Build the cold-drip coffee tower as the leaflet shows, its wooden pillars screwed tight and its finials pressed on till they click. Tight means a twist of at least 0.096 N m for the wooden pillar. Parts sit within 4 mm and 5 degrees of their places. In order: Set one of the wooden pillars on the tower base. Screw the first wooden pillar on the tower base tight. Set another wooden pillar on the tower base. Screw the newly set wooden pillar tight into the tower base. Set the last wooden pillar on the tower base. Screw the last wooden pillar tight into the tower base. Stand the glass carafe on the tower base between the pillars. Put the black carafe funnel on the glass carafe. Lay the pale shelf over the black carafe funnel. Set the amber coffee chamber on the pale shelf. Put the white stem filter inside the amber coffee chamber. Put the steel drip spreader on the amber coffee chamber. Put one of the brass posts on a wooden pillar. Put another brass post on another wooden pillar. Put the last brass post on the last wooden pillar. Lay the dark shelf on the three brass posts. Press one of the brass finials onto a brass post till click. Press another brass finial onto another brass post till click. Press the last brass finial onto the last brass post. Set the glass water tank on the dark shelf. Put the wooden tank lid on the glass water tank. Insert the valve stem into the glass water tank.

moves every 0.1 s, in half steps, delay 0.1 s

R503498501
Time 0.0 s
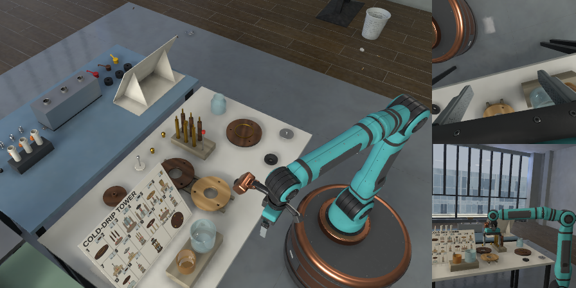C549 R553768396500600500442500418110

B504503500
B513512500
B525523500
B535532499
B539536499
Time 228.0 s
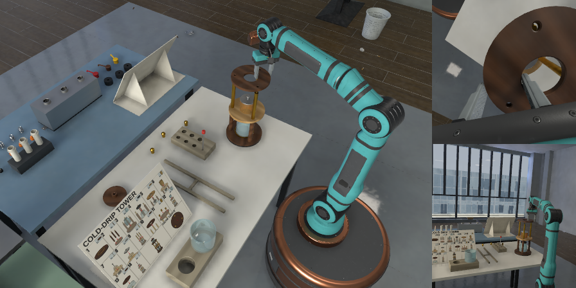C549 R558742567500600501405500469058

R502510499
R502510499
R501510497
R501510497
R501510497
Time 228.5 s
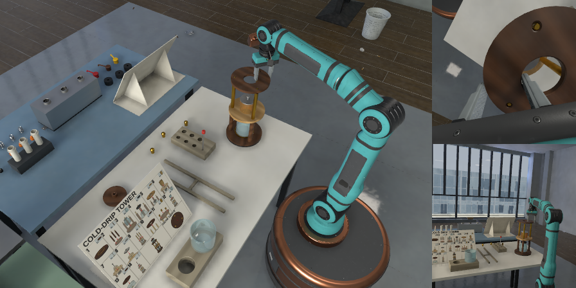C549 R558745568500600501405500469058

R502510499
R502508499
R502508499
R501508497
R501508497
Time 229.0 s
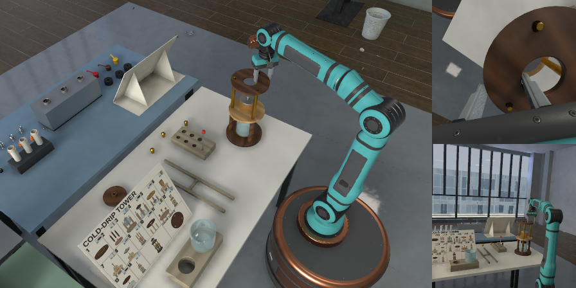C549 R558748568500600501405500469058

hold
R502496499
hold
hold
hold
hold
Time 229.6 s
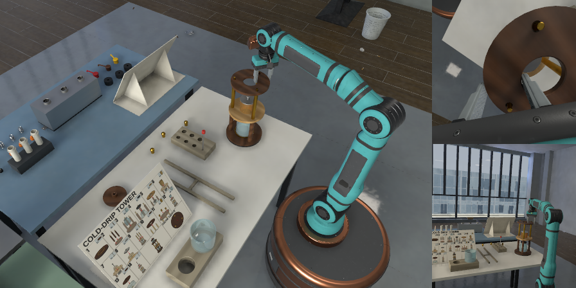C549 R558748568500600501405500469058

R501498497
R501498497500500500515
hold
hold
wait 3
R502474499
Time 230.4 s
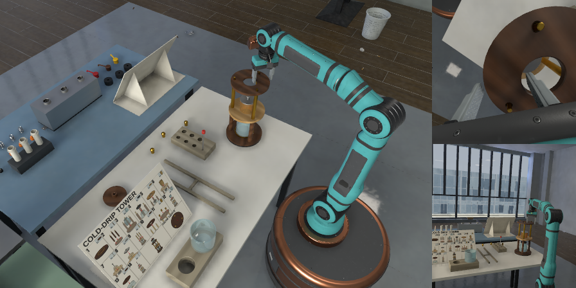C549 R558748567500600501405500469073

R496446498
R476418496
R448410493500500500467
R415426491
R391452487
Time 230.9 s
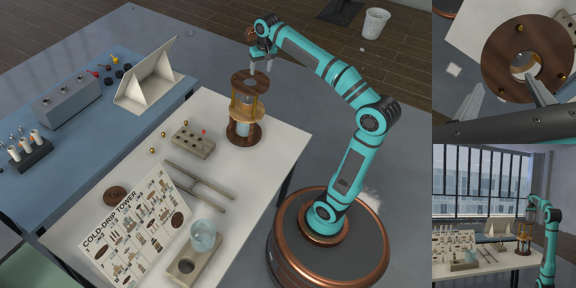C549 R550733567500600501405500469048

R377484487
R373504485
R373522485
R373528485
R376536485
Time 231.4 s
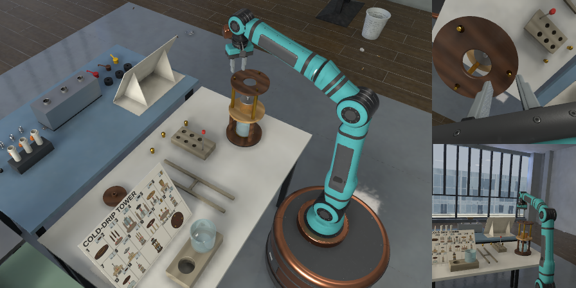C549 R523734564500600501405501469040

R376540485
R379544486
R379544486
R380544488
R379544486
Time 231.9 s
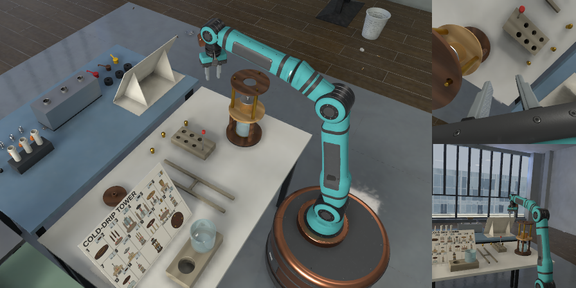C549 R495744562501600501405501469040

R380546488
R381548487
R384552487
R388560489
R392570489
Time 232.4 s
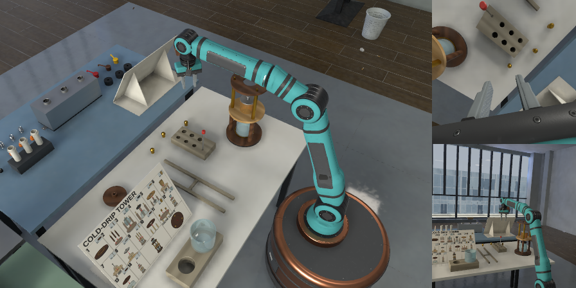C549 R469755559500600501405501469040

R400578489498500501500
R407586489
R415592491
R426600493
R436608494
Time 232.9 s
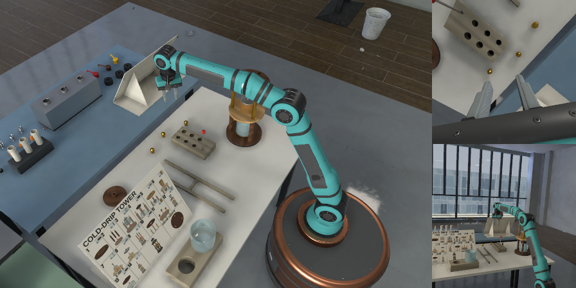C549 R448775557501600500405501469040

R446614494
R456618495
R467622497
R477624498
R487614499
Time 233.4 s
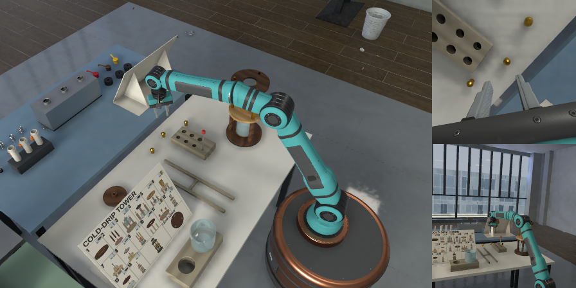C549 R438802556501600500405501469040

R494600499
R497574499
R500550500
R502526499
hold
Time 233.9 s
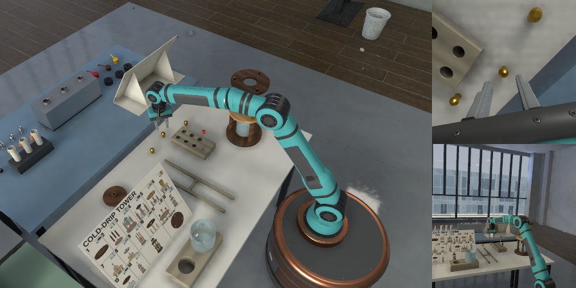C549 R437819556500600500405500469040

hold
R503496501
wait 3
R504496502
R504494502
hold
hold
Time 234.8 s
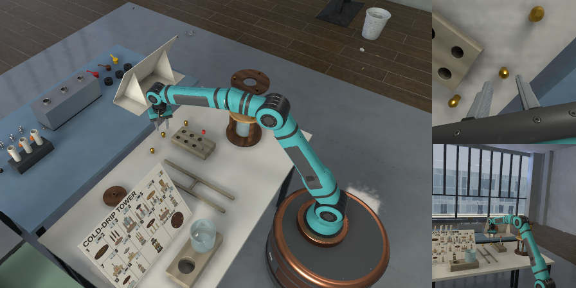C549 R437819556500600500405500469040

hold
R503518501
R503538501
R503552501
R503550501
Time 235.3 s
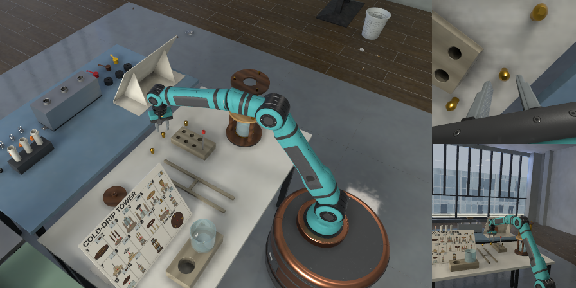C549 R437824556500600500405500469040

R503540501
R503530501
R502522499
R502516499
R502510499
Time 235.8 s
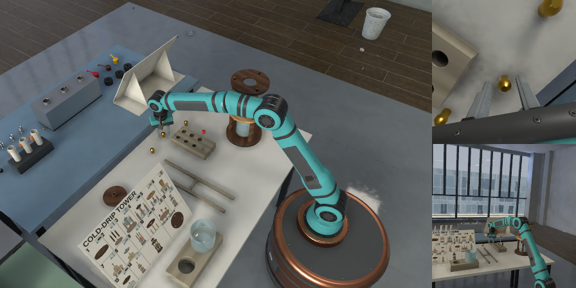C549 R437832556500600500405500469040

hold
hold
R503496501500500500470
hold
hold
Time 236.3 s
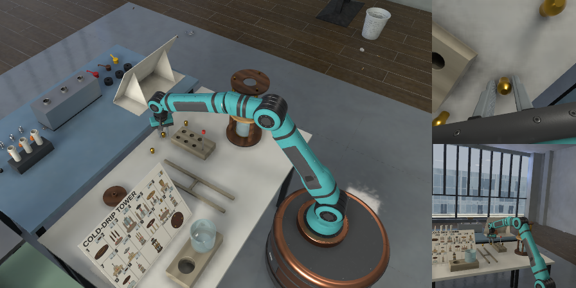C549 R437832556500600500405500469021

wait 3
R503470501
R503440501
R510400501
R518378502
R529368505
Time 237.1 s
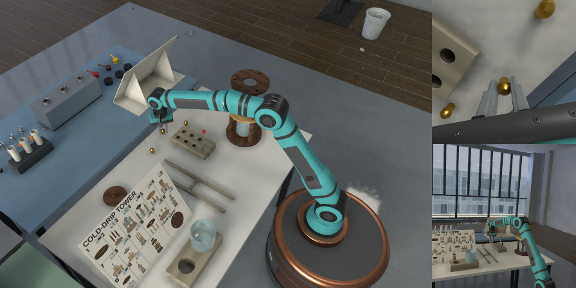C549 R438822556500600500405500469021

R539364505
R552370507
R562372507
R573378510
R580382510
